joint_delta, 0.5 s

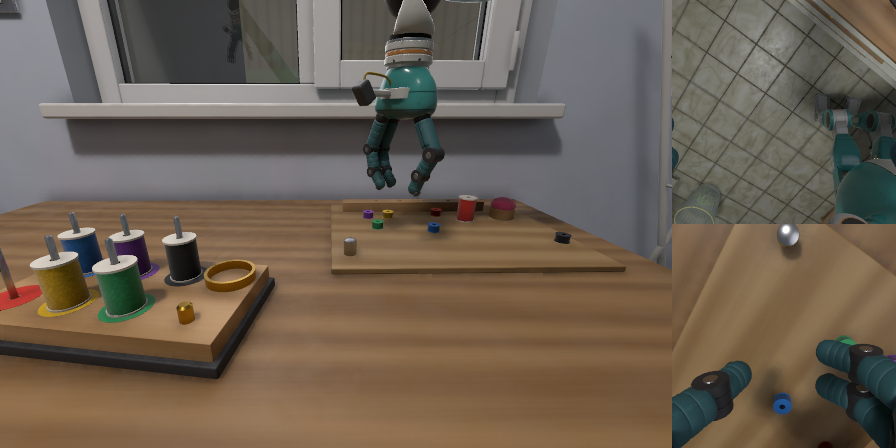R joints 99 94 -76 108 98 -80 35, 478 -369 106, 1 -1 -100, 100 4 1, 39, tips 0 -29 145, 12 27 147, -12 27 146. L joints 29 142 20 77 -40 115 -74, 369 379 480, 0 0 -100, 0 -100 0, 126, tips 0 75 145, 12 -74 147, -12 -74 147. Torso joints 389. Base. Head -34 20. Camera 173 -52 194, 78 -53 -34, -56 -83 0

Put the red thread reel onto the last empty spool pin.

R423562500347533533236501t500500500i500500500m500500500 B500500500 E500500
